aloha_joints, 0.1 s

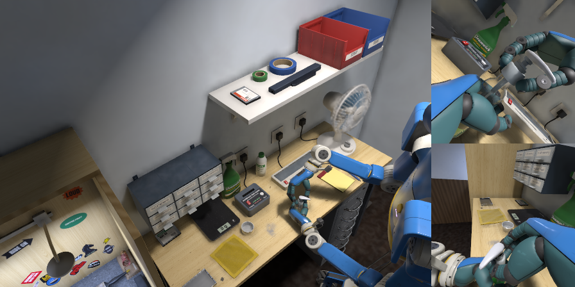R joints 4 13 -6 111 53 -81 -1, 453 -81 878, -28 49 -83, 87 49 -1, 21, tips 15 29 124, 21 65 125, 5 65 124. L joints -2 -2 -30 75 115 -24 -28, 456 -139 811, 4 -100 -3, -100 -4 8, 0, tips 13 -42 122, 19 -35 76, 5 -33 74. Torso joints 667. Base. Camera 316 782 1975, 39 -64 -66, -89 -45 -9
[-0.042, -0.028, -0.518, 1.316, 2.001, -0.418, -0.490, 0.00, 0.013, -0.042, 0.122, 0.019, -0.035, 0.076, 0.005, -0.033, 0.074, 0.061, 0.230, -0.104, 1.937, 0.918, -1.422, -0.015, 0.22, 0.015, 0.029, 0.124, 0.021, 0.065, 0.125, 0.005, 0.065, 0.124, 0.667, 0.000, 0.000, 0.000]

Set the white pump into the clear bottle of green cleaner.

[-0.040, -0.027, -0.520, 1.315, 1.999, -0.416, -0.488, 0.00, 0.013, -0.050, 0.120, 0.019, -0.034, 0.071, 0.006, -0.034, 0.069, 0.062, 0.231, -0.103, 1.931, 0.920, -1.420, -0.019, 0.07, 0.018, 0.050, 0.117, 0.020, 0.049, 0.120, 0.004, 0.058, 0.122, 0.667, 0.000, 0.000, 0.000]
